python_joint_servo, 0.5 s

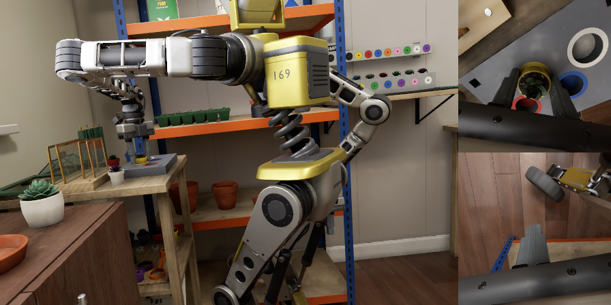R joints -58 10 5 99 -158 48 -150, -24 -271 528, -9 11 -99, 64 77 3, 0. L joints 97 38 -109 101 -87 74 -124, 446 156 874, 0 0 -100, -10 -99 0, 43. Torso joints 380. Base. Camera -428 761 1033, 62 -77 -17, -78 -61 -10
right.servo_j([-1.005, 0.180, 0.079, 1.735, -2.755, 0.842, -2.625])
right.gripper.move(0.000)
left.servo_j([1.699, 0.659, -1.908, 1.754, -1.518, 1.300, -2.170])
left.gripper.move(0.043)
torso.move(0.380)
base.move(0.000, 0.000, 0.000)

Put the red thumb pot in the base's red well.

left.servo_j([1.710, 0.662, -1.901, 1.758, -1.508, 1.312, -2.172])
left.gripper.move(0.054)
